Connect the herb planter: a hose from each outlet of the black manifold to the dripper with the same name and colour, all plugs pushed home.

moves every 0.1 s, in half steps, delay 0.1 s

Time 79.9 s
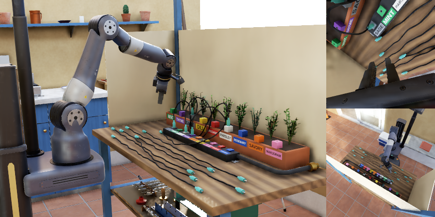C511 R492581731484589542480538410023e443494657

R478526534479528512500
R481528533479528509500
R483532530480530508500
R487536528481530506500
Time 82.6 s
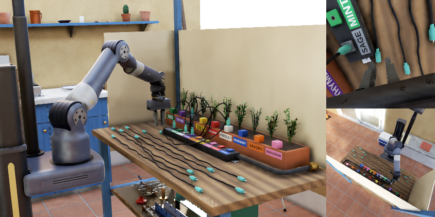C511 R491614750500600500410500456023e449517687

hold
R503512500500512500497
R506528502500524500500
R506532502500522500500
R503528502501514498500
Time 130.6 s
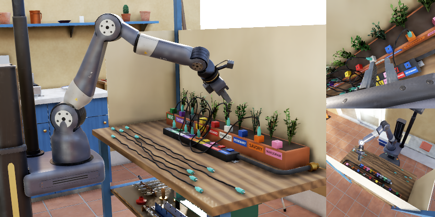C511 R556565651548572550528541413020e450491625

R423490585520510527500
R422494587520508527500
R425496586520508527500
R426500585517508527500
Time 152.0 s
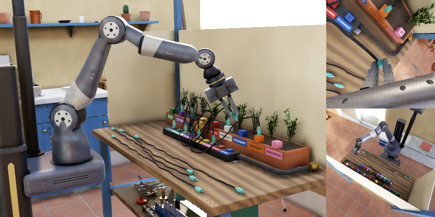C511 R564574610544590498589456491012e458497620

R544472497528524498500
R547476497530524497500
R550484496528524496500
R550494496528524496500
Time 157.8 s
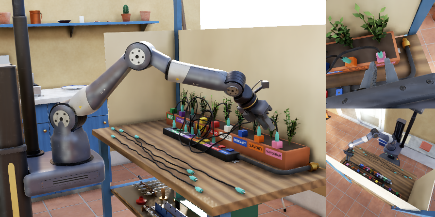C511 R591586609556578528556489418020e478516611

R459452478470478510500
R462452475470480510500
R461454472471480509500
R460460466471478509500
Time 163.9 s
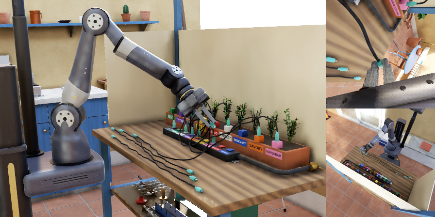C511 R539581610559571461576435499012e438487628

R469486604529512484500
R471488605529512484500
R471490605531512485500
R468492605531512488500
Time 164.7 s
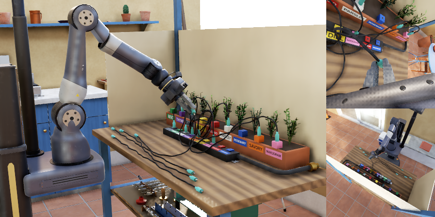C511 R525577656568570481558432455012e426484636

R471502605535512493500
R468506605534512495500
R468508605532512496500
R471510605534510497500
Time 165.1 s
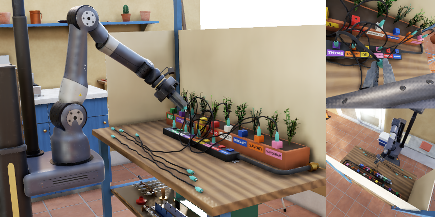C511 R518578680570571491549443434012e426484641

R471514605534510497500
R473518602533512499500
R474524604534512500500
R478532602535512503500
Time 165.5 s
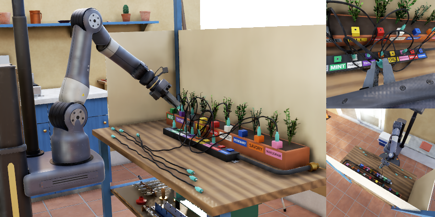C511 R512582703571571503542462418012e429487651

R483538599535512503500
R492550593534510505500
R502560583533510506500
R515568565530510507500
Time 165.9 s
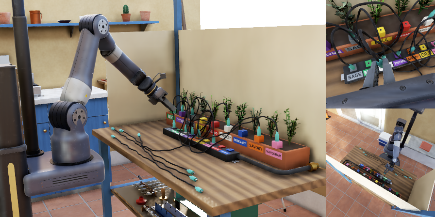C511 R510593724569571514534485407012e434494664

R522564545525508506500
R520550524518506503500
R517534510512504501500
R513520502
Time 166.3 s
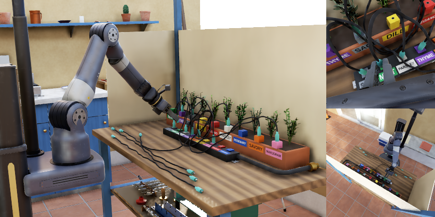C511 R514605731568571520530499405012e441501672

R507510500502500501500
R503504500
R500500497
hold
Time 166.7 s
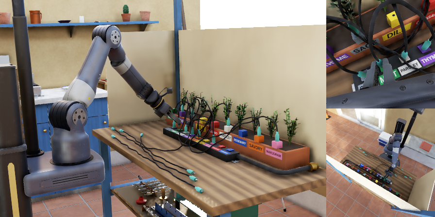C511 R515607732568571521530500404012e442502673

hold
hold
hold
R501498496
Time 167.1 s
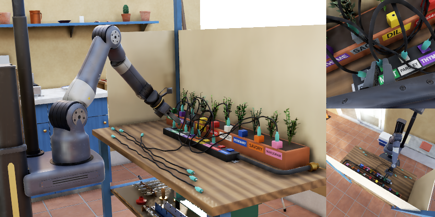C511 R515607731568571521530500405012e442502673

hold
hold
hold
hold
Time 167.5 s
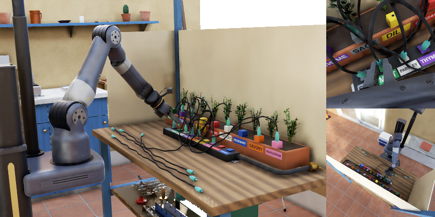C511 R515607731568571521530500405012e442502673

R501506498503500500500
R501514498503502500500
R500516497
R498516499
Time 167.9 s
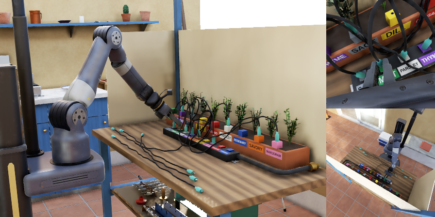C511 R515609731568570521529501404012e443503674

R500518497499500502500
R500522497499500504500
R498532496498500506500
R495538496499500509500
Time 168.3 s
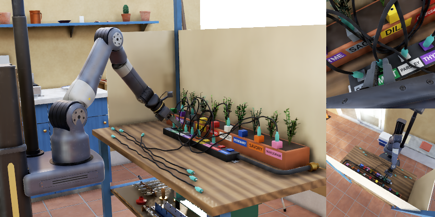C511 R516612731568571521529501404012e445505676

R495540496497498510500
R495540496
R495540496496500509500
hold
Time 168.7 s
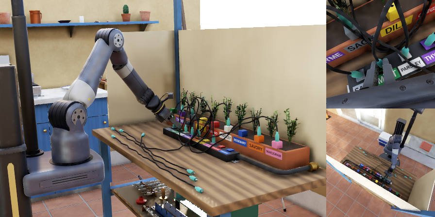C511 R516613731567571521529501404012e445506676

R495524496498500506500
R495510496499498504500
R495502496500498503500
R495494496500500500500
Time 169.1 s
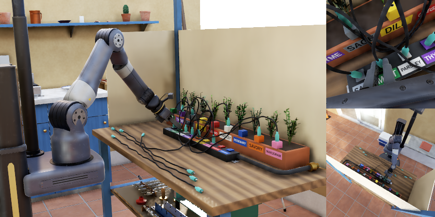C511 R516613731567571521529501404012e445505676

hold
hold
R498498496
hold
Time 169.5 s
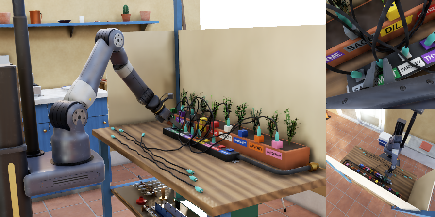C511 R516613731567571521529501404012e445505676

hold
hold
R500498497
hold
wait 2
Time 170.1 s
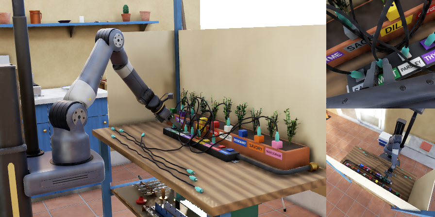C511 R516613731567571521529501404012e445505676

R500498497500500500510
R500498497500500500508
hold
hold
hold
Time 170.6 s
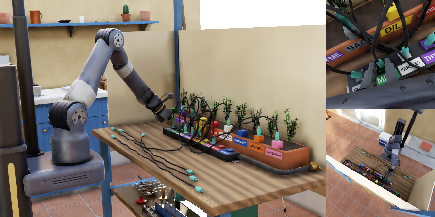C511 R516613731567571521529501404020e445505676

R494490495
R485480494
R477472491503502502500
R474470491507508507500
R476472492512516514500
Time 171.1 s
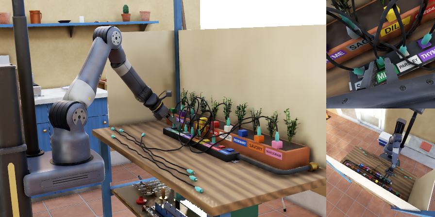C511 R512609730566572521527503404020e441501672

R479478492516520519500
R479484492518522520500
R477488494518524523500
R476492495518524523500
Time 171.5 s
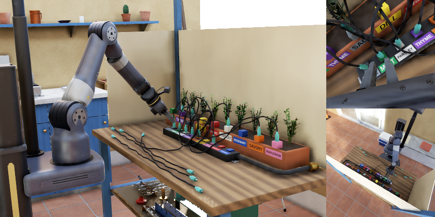C511 R507604729559578520511517402020e438497668

R476494495519524521500
R474498496518524523500
R472500497518524523500
R474502498519524521500
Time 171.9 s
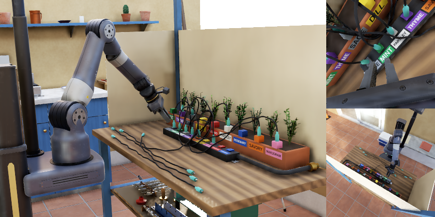C511 R502604729548585521489530405020e437495666

R474504498519524521500
R474504496518524523500
R474502496518524523500
R475502497520522524500
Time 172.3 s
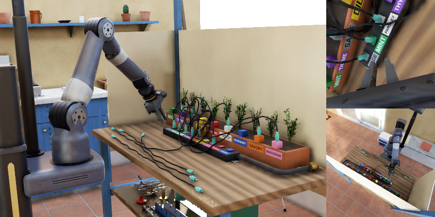C511 R496605728538589525466539414020e436494663

R474502498521522522500
R472502497519524521500
R472504497518524523500
R474502498518524523500
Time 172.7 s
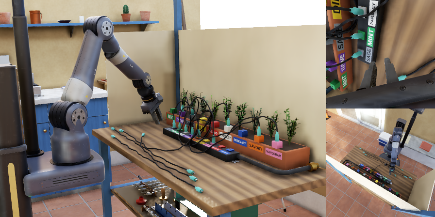C511 R490605728528590532444543429020e436493661

R475502497518524523500
R474502496518524523500
R475504497519522521500
R474504498519522521500
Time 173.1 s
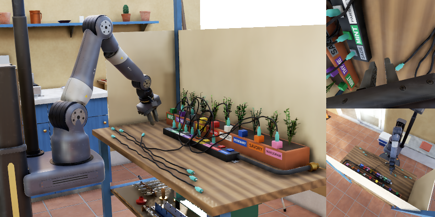C511 R484606728519589540425540447020e436492659

R474502498518524523500
R474500498518524523500
R474502498519524521500
R474504498518522520500
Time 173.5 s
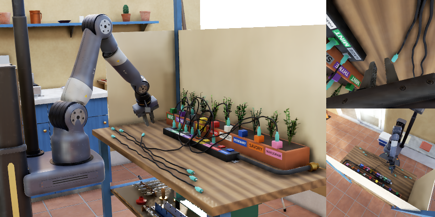C511 R479607728512586550411532467020e436491657

R474504498516522522500
R477506498518520520500
R480506500516520519500
R482508501516520519500
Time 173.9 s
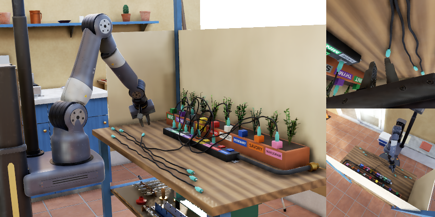C511 R474608728509580559403521485020e436491657

R483510503516518519500
R488512503514518518500
R489514505513518517500
R492516504514516515500
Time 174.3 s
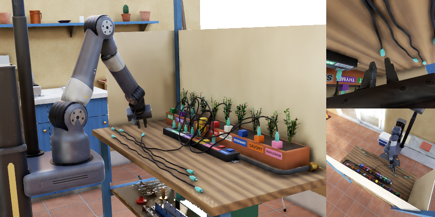C511 R470611729507575566400508501020e439493660

R495514504511514513500
R499512504507510507500
R499512504
R499508502
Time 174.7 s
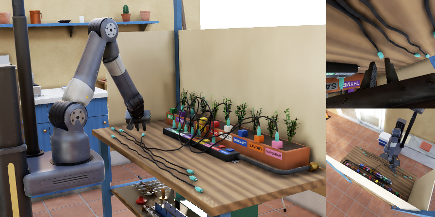C511 R470614730507571570401500510020e442496663

R500502500
hold
hold
R500500500
R501512516
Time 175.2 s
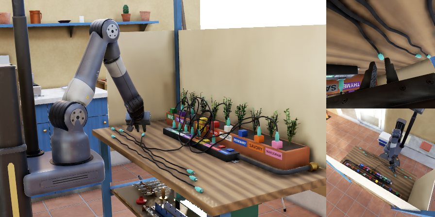C511 R470615731507571570401500510020e442496663

R502524531500498500500
R504528535
R503526530
R503520520
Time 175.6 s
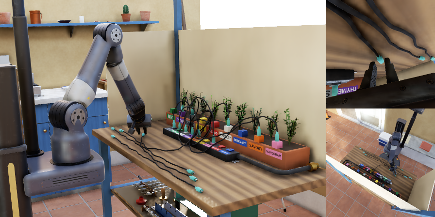C511 R470621738507571570400500509020e445502670

R502514511
R499506504
hold
hold
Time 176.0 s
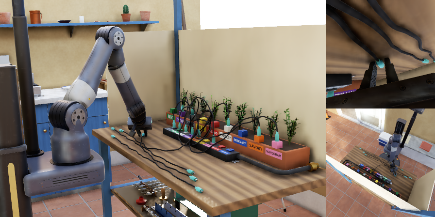C511 R470623740507571570400500509020e446503672

R500498497500500500480
hold
hold
hold
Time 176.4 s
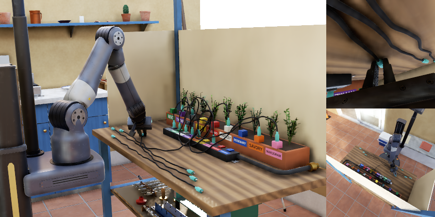C511 R470623740507571570400500509012e446503672

R501496498
R501486498500498500500
R500472497501496498500
R500462497502488494500
R498456499503478490500
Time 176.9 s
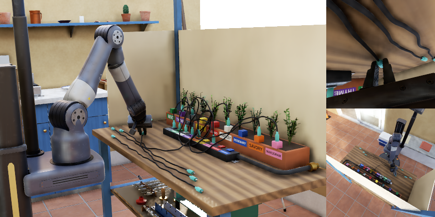C511 R470619740506570571400501507012e444500669

R500450500502470487500
R500448500501466486500
R501448498500466483500
R502446501500466483500
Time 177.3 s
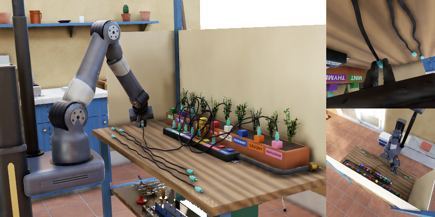C511 R471608740497570572402512484012e441496663

R504446505500468483500
R506448509499466482500
R506450512499466482500
R509450514497468480500
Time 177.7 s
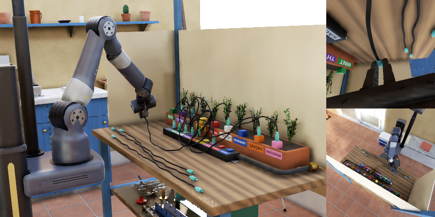C511 R472597742488571569412525460012e439493658

R511450518497468480500
R512452521495468479500
R514454522495470479500
R515456523495470479500
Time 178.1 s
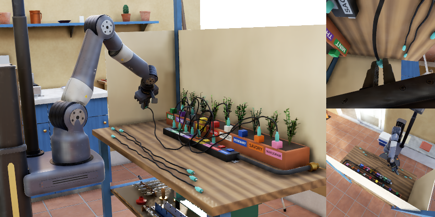C511 R474586746483575563429535439012e438492658

R517458527494472478500
R518460530495472476500
R519462531493472475500
R523464534493474475500
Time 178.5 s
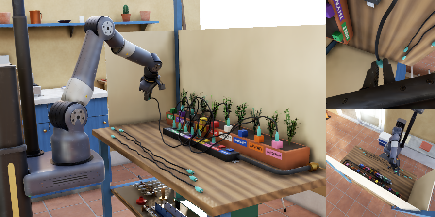C511 R478578753483581556451543424012e438494662

R523466536492474474500
R522470538492474474500
R523474539493476473500
R525476540491478471500
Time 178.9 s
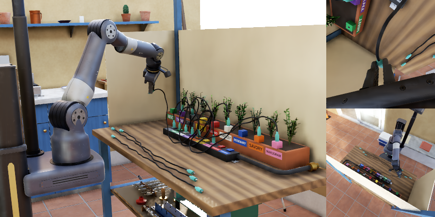C511 R483571761489587548476544414012e440498669

R527480542491478471500
R528486543492478470500
R528494543491480469500
R527500544491482469500
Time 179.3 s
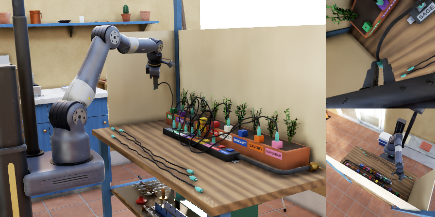C511 R489568771502591541501541409012e442505678

R528510543492484467500
R528516540492484467500
R529524536492486467500
R528530530491486464500
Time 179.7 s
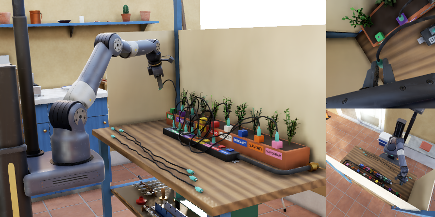C511 R495571781520591536522532408012e442513687

R527536524491486464500
R526538522493488465500
R528540520494490464500
R524540518494492464500
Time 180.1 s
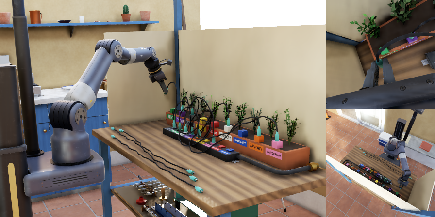C511 R502580787540585533537518409012e441518692

R522538514495494466500
R520536510495494469500
R517528507498496476500
R514524505499498482500
